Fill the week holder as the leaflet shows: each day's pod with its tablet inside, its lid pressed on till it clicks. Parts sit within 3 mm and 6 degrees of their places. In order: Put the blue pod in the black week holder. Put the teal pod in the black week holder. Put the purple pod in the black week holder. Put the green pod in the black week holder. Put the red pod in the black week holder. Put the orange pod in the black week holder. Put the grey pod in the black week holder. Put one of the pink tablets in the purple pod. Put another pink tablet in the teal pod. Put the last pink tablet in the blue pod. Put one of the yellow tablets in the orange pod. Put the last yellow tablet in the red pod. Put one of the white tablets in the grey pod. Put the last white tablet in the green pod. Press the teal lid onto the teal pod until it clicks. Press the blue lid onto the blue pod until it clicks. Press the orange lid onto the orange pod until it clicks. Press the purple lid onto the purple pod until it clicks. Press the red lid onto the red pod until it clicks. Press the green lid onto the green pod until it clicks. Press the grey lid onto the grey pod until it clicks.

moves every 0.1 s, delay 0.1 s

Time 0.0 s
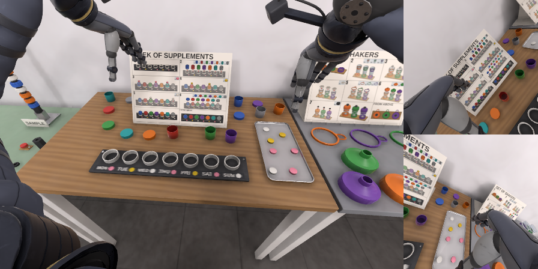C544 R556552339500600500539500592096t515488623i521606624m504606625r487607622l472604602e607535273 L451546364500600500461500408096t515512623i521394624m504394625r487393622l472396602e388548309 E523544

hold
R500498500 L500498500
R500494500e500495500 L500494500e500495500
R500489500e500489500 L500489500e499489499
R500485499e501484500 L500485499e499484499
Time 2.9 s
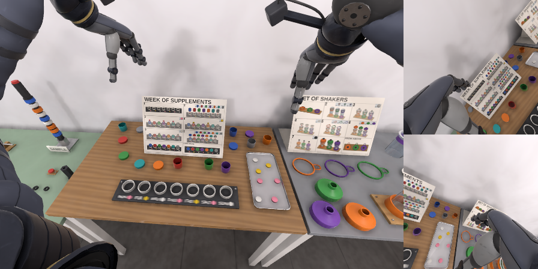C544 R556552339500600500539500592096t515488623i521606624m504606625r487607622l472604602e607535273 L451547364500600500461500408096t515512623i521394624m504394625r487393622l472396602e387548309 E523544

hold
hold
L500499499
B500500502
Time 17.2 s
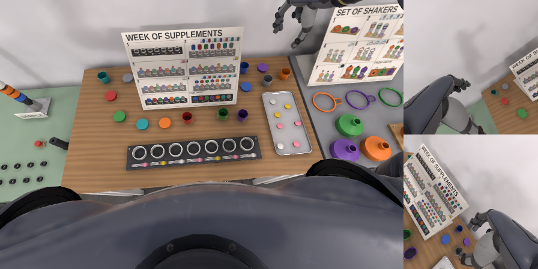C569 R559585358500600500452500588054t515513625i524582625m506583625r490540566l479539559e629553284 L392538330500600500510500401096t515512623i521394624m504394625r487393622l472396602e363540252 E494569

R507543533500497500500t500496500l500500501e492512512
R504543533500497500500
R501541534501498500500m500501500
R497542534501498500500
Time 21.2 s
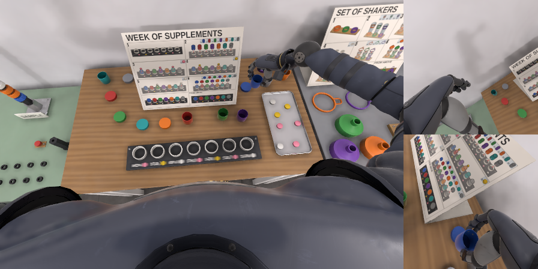C569 R559645368500600501427500569037t515520624i524572625m506572625r490541557l478541551e619576291 L392538330500600500510500401096t515512623i521394624m504394625r487393622l472396602e363540252 E494569

R476490460499490500500r500502499
R466494465499490500500
R460498470499490500500
R457500473499491500500
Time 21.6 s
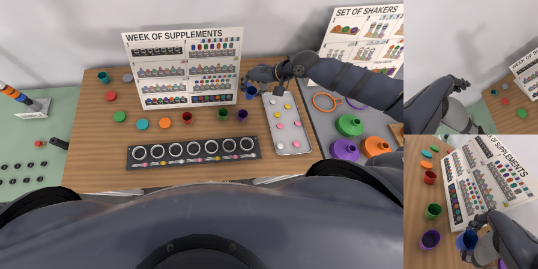C569 R547641350500600501418500557037t515520624i524571625m506572625r490543556l478542551e624573285 L392538330500600500510500401096t515512623i521394624m504394625r487393622l472396602e363540252 E494569

R455501475499491500500
R455501476500492501500e484513515
R454501477500493501500
R454502478500493500500
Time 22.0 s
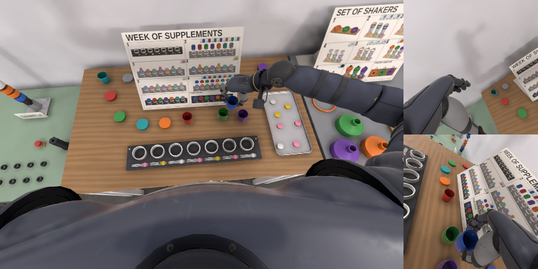C569 R527642339500600500411500546037t515520624i524571625m506572625r490543556l478542551e618579289 L392538330500600500510500401096t515512623i521394624m504394625r487393622l472396602e363540252 E494569

R453503478500493500500
R453503477500494500500
R454503477500495500500
R454503477500495500500
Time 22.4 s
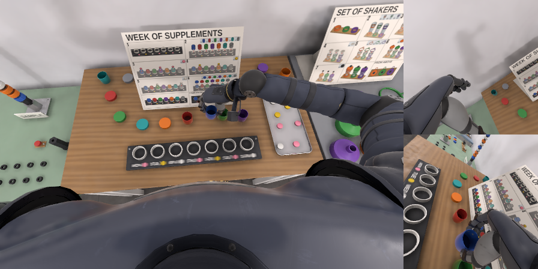C569 R507643329500600500407500537037t515520624i524571625m506572625r490543556l478542551e607588296 L392538330500600500510500401096t515512623i521394624m504394625r487393622l472396602e363540252 E494569

R453503477500494501500
R453502478500495501500
R454502477500495500500
R454503477500495500500e457514509
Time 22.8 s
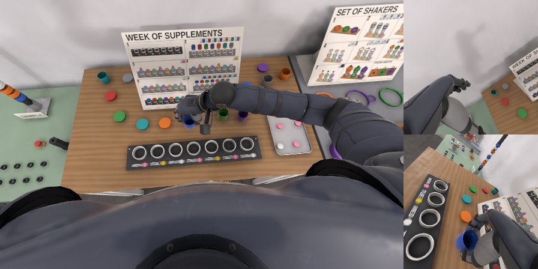C569 R486644319499600500404500529037t515520624i524571625m506572625r490543556l478542551e591597301 L392538330500600500510500401096t515512623i521394624m504394625r487393622l472396602e363540252 E494569

R453503477500496500500e456512507
R453502477501496500500
R453502476501496500500
R454502476500496501500
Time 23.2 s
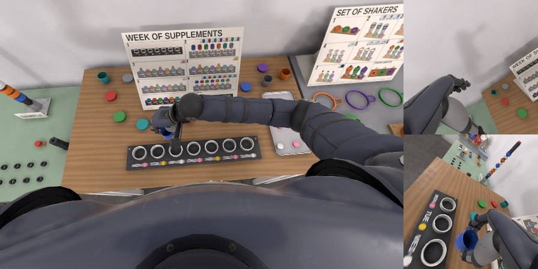C569 R465646309500600500403500523037t515520624i524571625m506572625r490543556l478542551e571603304 L392539330500600500510500401096t515512623i521394624m504394625r487393622l472396602e363540252 E494569

R454502475500496501500
R454502476500497500500
R459501479500498500500
R468503483500498501500e468495500
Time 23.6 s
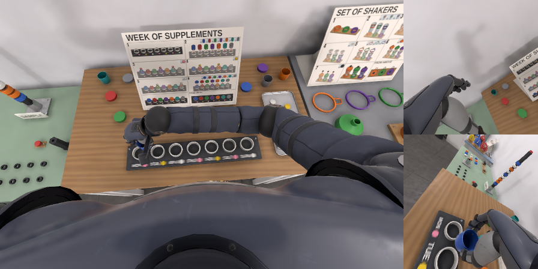C569 R444647298500600500402500517037t515520624i524571625m506572625r490543556l478542551e550607302 L392539330500600500510500401096t515512623i521394624m504394625r487393622l472396602e363540252 E494569

R483511490e484492505
R495519497e496498501
R501519501
R502514500
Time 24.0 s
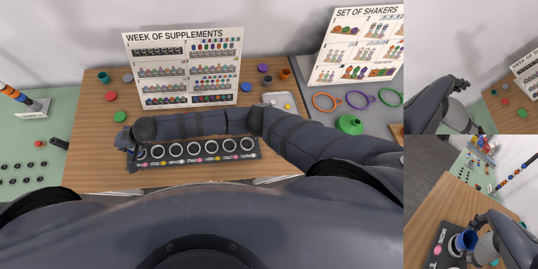C569 R437653294500600500401500516037t515520624i524571625m506572625r490543556l478542551e541605302 L392539330500600500510500401096t515512623i521394624m504394625r487393622l472396602e363540252 E494569

R501510500t500515497m501494499
R500507501
R499504501
hold
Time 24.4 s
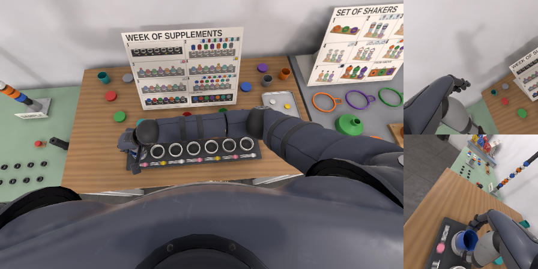C569 R438657295500600500401500516037t514519624i524571625m507572625r490543556l478542551e542607301 L392538330500600500510500401096t515512623i521394624m504394625r487393622l472396602e363540252 E494569

hold
hold
hold
Lr500502500
Rt502515497 Li501500500m501500500r500520501l501508504
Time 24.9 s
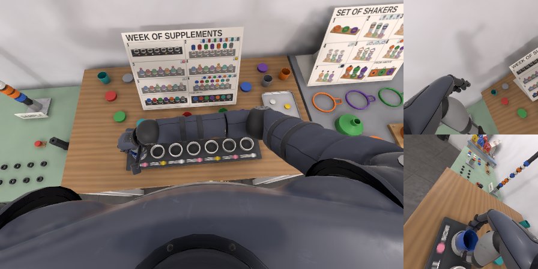C569 R438657295500600500401500516037t514519624i524571625m507572626r490543556l478542551e542607301 L392538330500600500510500401096t515512623i521394624m504394625r487393622l472396602e363540252 E494569

Li502500500r501552487l503537506
Li502500500m502500500r502561457l507560486
Lr502539448l506551460
Lr502511463l507523456
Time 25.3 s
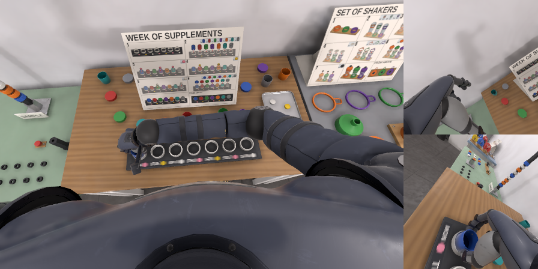C569 R438657295500600500401500516037t515519624i524571625m507572626r490543556l478542551e542607301 L392538330500600500510500401096t515512623i523395624m506394625r489457592l475451598e363540252 E494569

Lr501501489l501504476
Lr500500498l500500492
Rt502512498i499495499m499496499 L500502500t500496501i500507501m500504500r500500497l500499495
Rt501504500i500498500m500498500 L500511501500499500500t500488501i500515501m500512500
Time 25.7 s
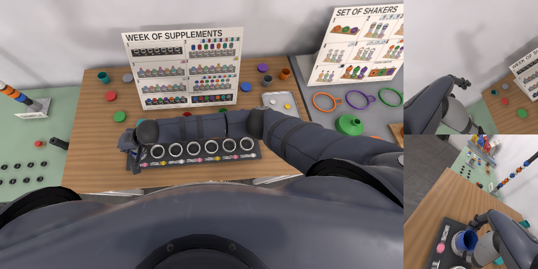C569 R438657295500600500401500516037t515519624i524571625m507572626r490543556l478542551e542607301 L392539330500600500510500401096t515512623i523395624m506394625r490460569l479462563e363540252 E494569

R499499500t500499500i500501500m500501500 L499523503t500489501i501514500m500512500
R499498500t499498500i500502500m501502500 L498533506500498500500t500487500i501511500m500512500
R500497500t500497500i500504500m500504500 L498540510500497500500t500488500i500505500m500512500
R500496500t500496500i500504500m500505500 L498545515500498500500t500494500i500505500m500505500
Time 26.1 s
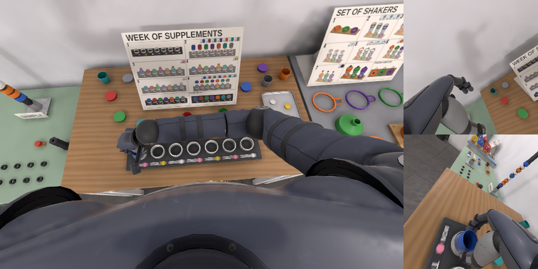C569 R437656295499600500401499516042t515517625i524573625m507573626r490543556l478542551e542607301 L392550332500600500513500401071t515497624i524413625m506409625r490460566l479461560e362543248 E494569

R501494500t500492500i500510500m500510500r500498504l500498504 L498548519500498500500t500495500m500505500
R501486500500502499500t500495500r500499503l500499503 L498549522500497500500t500490500i500505500m500505500r500500499l500500499
R502478502500503499500m499505500r500498506l501498506 L497548524501497500500t500498500i500501500m500503500r499500500l500501500
R509471505500504500500r500500504 L496546526501498500500
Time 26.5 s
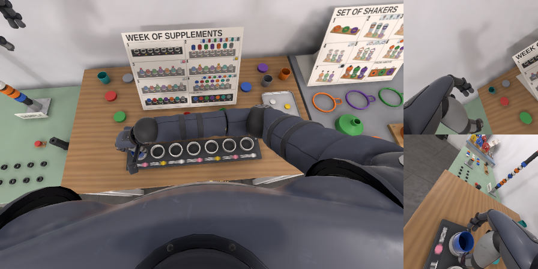C569 R438651295500600500402500518058t515510625i524583625m507583626r490542559l478540554e541606302 L391571341500600499516499401054t515487624i524418625m506417625r490460565l479461559e362547247 E494569

R520469510500505500500r500500504l500500503 L496546527501498500500r500500501
R530470516500505500500r500500502l500500502 L497546528501497501500
R538474520500506500500r500500502 L498545529500497501500l500499500e506512522
R542479521500506500500 L497544530500497500500e507512523
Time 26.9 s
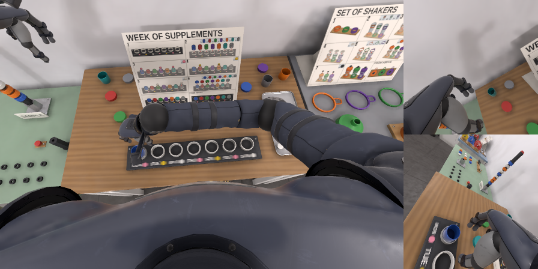C569 R448638300499600500403499525059t515510625i524583625m506584626r490541564l478539558e549603306 L389592353500600500520500402058t515490624i524417625m506417625r490460566l479462560e364552253 E494569

R543483523500505499500r500499501l500500501e541488510 L496543530501497500500
R544486523500505499500r500499501e542487507 L496544529
R544487523500505500500e544487502 L496545530501498501500
R545489523499505500500 L496545530501497501500
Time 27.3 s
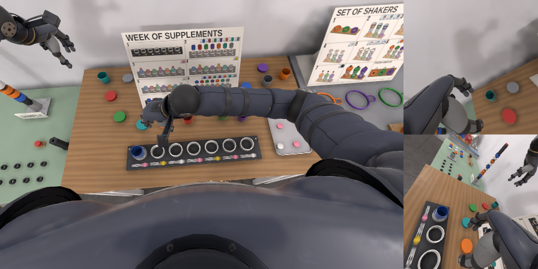C569 R467631310499600501406499534059t515510625i524583625m506584626r490540565l478539559e567599309 L387612366500600499523499403058t515490624i524417625m506417625r490460566l478461560e367558264 E494569

R546490524499506499500 L496544530501497500500
R546492524500506499500l501500500 L496545529501497500500
R545493523500505500500 L496545527501497501500
R545494523500505500500 L497542523501497501500
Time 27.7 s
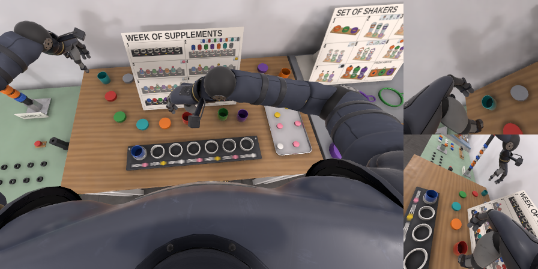C569 R487627321500600500409499542059t515510625i524583625m506584626r490540566l479539559e587593307 L385632379500600499527499404058t515490624i524417625m506417625r490460566l478461560e375568276 E494569

R545494524500505499500 L498537518501497500500
R546495524500506499500 L499530511
R546495524500506500500 L499521506501498501500
R545496523500505500500 L499511502
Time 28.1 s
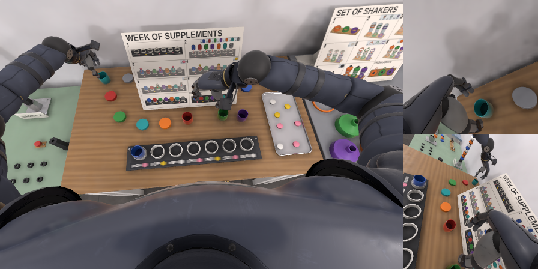C569 R508624331500600501413500549059t515510625i524583625m506584626r490540566l479539559e604585301 L384648385500600500530500405058t515490624i524417625m506417625r490460566l478461560e385576284 E494569

R545497524500505500500
R546499524499506500500 L499499500500500500500
R546500524499506500500
R546500524500506500500e520479484 L500500501
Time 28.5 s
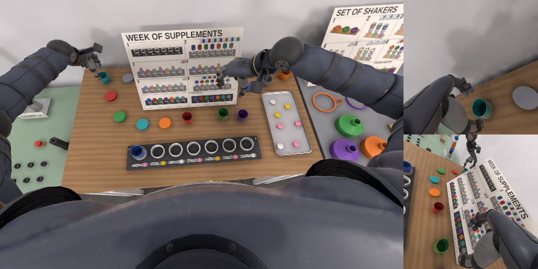C569 R528623342500600500418500557059t515510625i524583625m506584626r490540566l479539559e618576292 L384650386500600500531500405058t515490624i524417625m506417625r490460566l478461560e386577286 E494569

R546502524500505499500e517482485
R546503524500505499500
R545505523500506500500
R541507521500506500500
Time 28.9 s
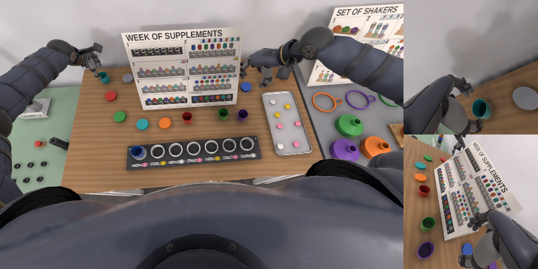C569 R549624353500600500423500563059t515510625i524583625m506584626r490540566l479539559e625569285 L384650386500600500531500405058t515490624i524417625m506417625r490460566l478461560e386577286 E494569

R535509519500505500500
R524512513500504500500
R515513508501504500500
R507509503
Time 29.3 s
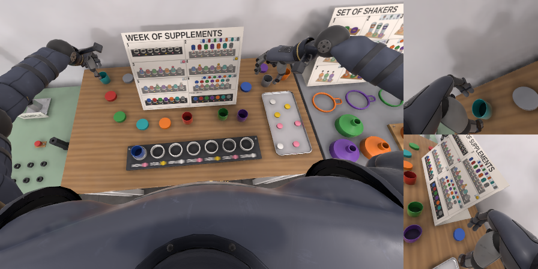C569 R562629360499600500427500569059t515510625i524583625m506584626r490540566l479539559e627568282 L384650386500600500531500405058t515490624i524417625m506417625r490460566l478461560e386577286 E494569

R502503500
R500500500500500499500
hold
hold
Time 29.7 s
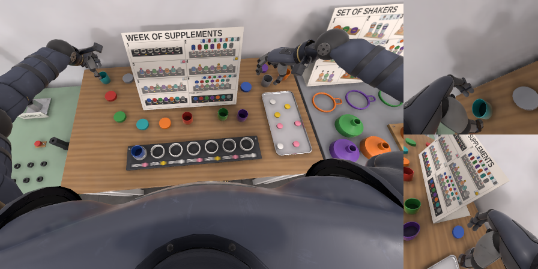C569 R563630361500600500428500570059t515510625i524583625m506584626r490540566l479539559e627568282 L384650386500600500531500405058t515490624i524417625m506417625r490460566l478461560e386577286 E494569

L500512500t500496500i500504500m500504500
L500524500t500495500i500505500m500505500
L500523500t500495500i500505500m500505500
L500516500t500496500i500505500m500505500
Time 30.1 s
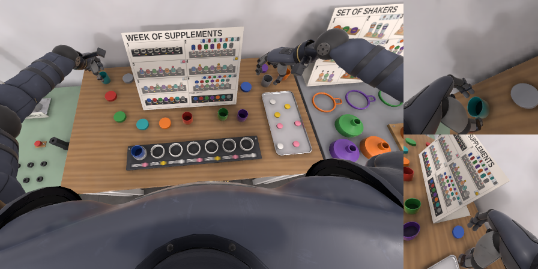C569 R563630361500600500428500570059t515510625i524583625m506584626r490540566l479539559e627568282 L384656386500600500531500405050t515486624i524421625m506421625r490460566l478461560e389580287 E494569

L500508500t500496500i500505500m500505500
Lt500496500i500505500m500505500
Lt500496500i500505500m500505500
Lt500501500i500505500m500505500
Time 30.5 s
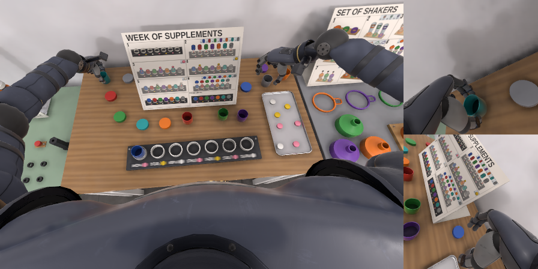C569 R563630361500600500428500570059t515510625i524583625m506584626r490540566l479539559e627568282 L384659386500600500531500405041t515482625i524427625m506427626r490460566l478461560e391582288 E494569

Lt500496500i500501500m500501500
Lt500489498i499502499m500502498r500499498l501500498
Lt501483497i499504499m500504498r500500497
Li499506499m500506498r500500497l501500497
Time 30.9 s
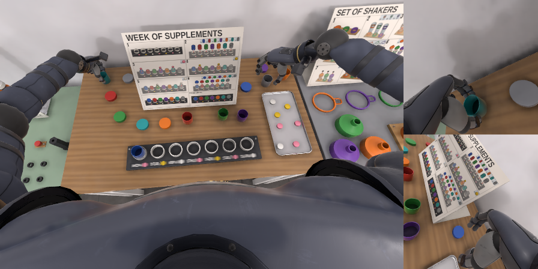C569 R563630361500600500428500570059t515510625i524583625m506584626r490540566l479539559e627568282 L384659386500600500531500405038t515481624i524427625m506428625r490460565l479461559e391582288 E494569

L500498499i499508499m500508498r500500497
L501489497500502500500r500500497l500500498e491492496
L503480494500504500500r500500497l500500498e483487491
R500500499 L508477483500505500500r500500497l500500498
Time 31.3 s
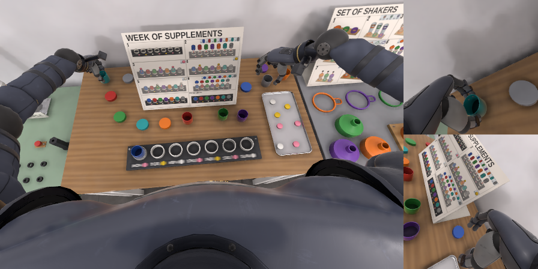C569 R563630361500600500428500570059t515510625i524583625m506584626r490540566l479539559e627568282 L384656385500600500529500404037t515480624i524428626m506428625r490460561l479460556e389581287 E494569

L514478470500506500500
L519481461500507499500r500499497l500499498
L523484456499507499500
L526487455499507500500
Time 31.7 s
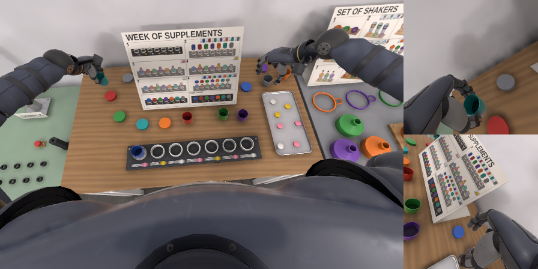C569 R563630361500600500428500570059t515510625i524583625m506584626r490540566l479539559e627568282 L391647371500600501520501402037t515480624i524428626m506428625r490459558l479460553e377575275 E494569

L528489456500507500500r499499499l500499498
L530491457499507499500
L531492457499507499500e489488478
L533493458499507500500r500499499
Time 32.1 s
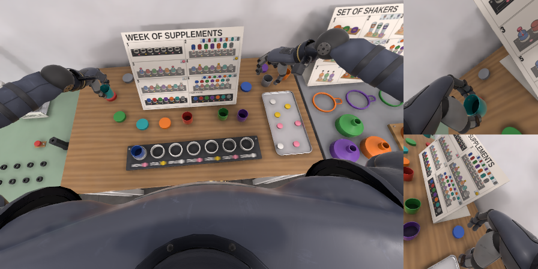C569 R563630361500600500428500570059t515510625i524583625m506584626r490540566l479539559e627568282 L404642352499600501510501400037t515480624i524428626m506428625r490458557l478459551e369570261 E494569

L535494460499507500500
L537495462499507499500
L538496463499507499500
L540496465500507500500
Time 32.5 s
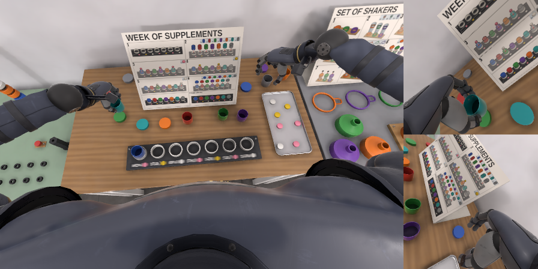C569 R563630361500600500428500570059t515510625i524583625m506584626r490540566l479539559e627568282 L420639334500600500499500400037t515480624i524428626m506428625r490458556l478459551e366568254 E494569

L541496467500507500500
L543497470499507500500
L544498472499507500500
L546499474500508499500e512518516
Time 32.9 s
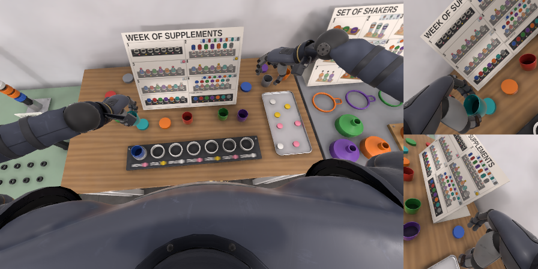C569 R563630361500600500428500570059t515510625i524583625m506584626r490540566l479539559e627568282 L438638320499600500489500401037t515480624i524428626m506428625r490458556l478459551e367571253 E494569

L548499476500507499500
L548499479499507500500
L549500481499507500500
L550500483500507500500
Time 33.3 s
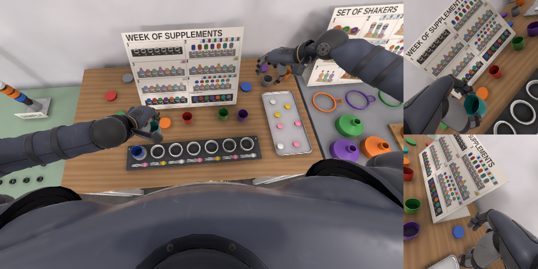C569 R563630361500600500428500570059t515510625i524583625m506584626r490540566l479539559e627568282 L459637310500600500478500403037t515480624i524428626m506428625r490458556l478459551e374582261 E494569

L551501485500507500500e538532529
L552502488500507500500e543529530
L552502491500507500500e546527527
L552503492500507500500e548524523
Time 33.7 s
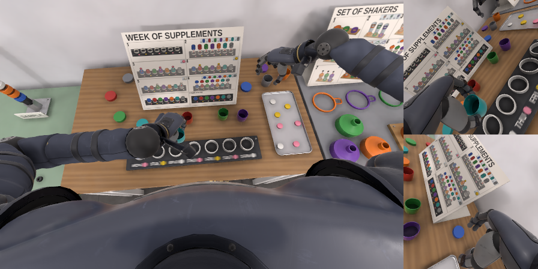C569 R563630361500600500428500570059t515510625i524583625m506584626r490540566l479539559e627568282 L482638304500600500468500405037t515480624i524428626m506428625r490458556l478459551e391596274 E494569

L553504494500507500500e550520521
L553505496500507500500e550516518
L552506498500507500500e548513515
L551508500500507499500e546509512
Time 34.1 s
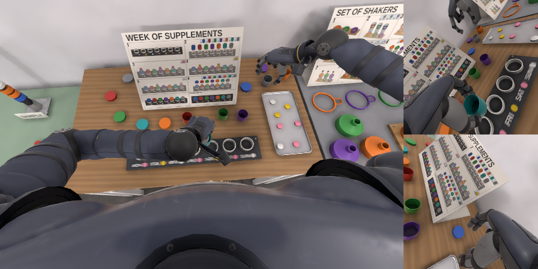C569 R563630361500600500428500570059t515510625i524583625m506584626r490540566l479539559e627568282 L506640302499600500458500409037t515480624i524428626m506428625r490458556l478459551e413606283 E494569

L549510501500507499500e543506510
L541515502500507500500
L529519502500507500500
L514522501500506499500
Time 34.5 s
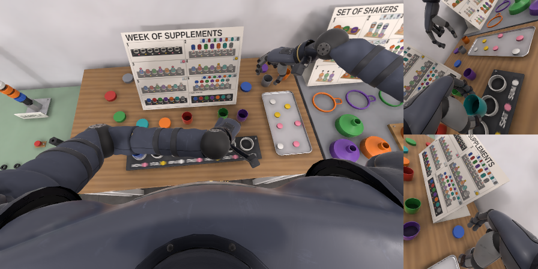C569 R563630361500600500428500570059t515510625i524583625m506584626r490540566l479539559e627568282 L526646302499600500448499415037t515480624i524428626m506428625r490458556l478459551e431609288 E494569

L503523500500504499500
L498519500500502499500
L498514500
L500510500
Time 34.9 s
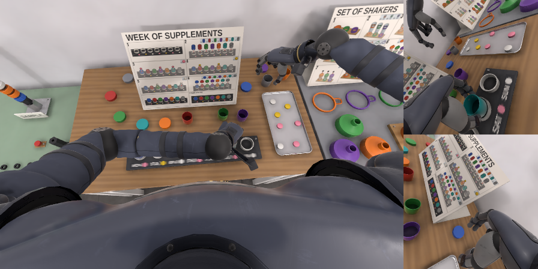C569 R563630361500600500428500570059t515510625i524583625m506584626r490540566l479539559e627568282 L528654302500600500444500417037t515480624i524428626m506428625r490458556l478459551e433610286 E494569

L500507500
hold
hold
hold
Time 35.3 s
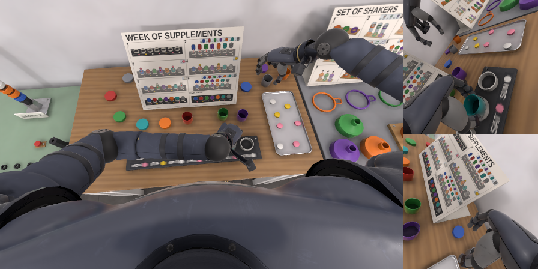C569 R563630361500600500428500570059t515510625i524583625m506584626r490540566l479539559e627568282 L528657302500600500444500417037t515480624i523428626m506428625r490458556l478459551e433611285 E494569

hold
L500500500t500493499i500504499m500503499
L500499500t500499500i500500501m500501500
Lt500501500i500498500m500498500e501497503
L500498500t500502500i500497500m500497500
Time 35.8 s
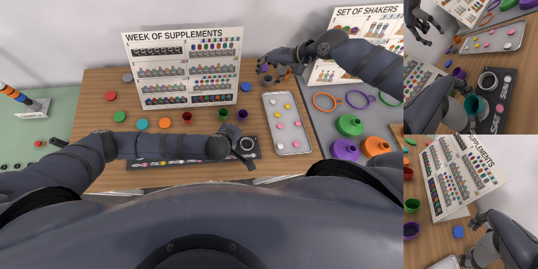C569 R563630361500600500428500570059t515510625i524583625m506584626r490540566l479539559e627568282 L528657302500600500444500417040t515482624i524427626m506428625r490458556l478459551e433611285 E494569

L500496500t500503500i500496500m500496500
L500493500t500508500i500492500m500492500r500501502l500501501
L500487500500502500500t500507500i500492500m500492500r500503503l501503503
L501480502500505500500r500501506l501502505
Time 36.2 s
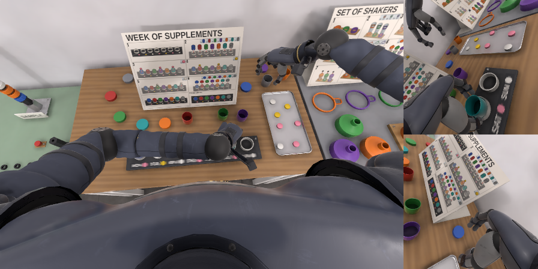C569 R563630361500600500428500570059t515510625i524583625m506584626r490540566l479539559e627568282 L528654302500600500443500418052t515487624i524420626m506420625r490459557l478459552e433610286 E494569

L505479512500507500500r500500504
L511481523500508500500r500500503l500500502
L516486534500508500500r500500502l500500502
L518491539500508500500r500500502e513480522
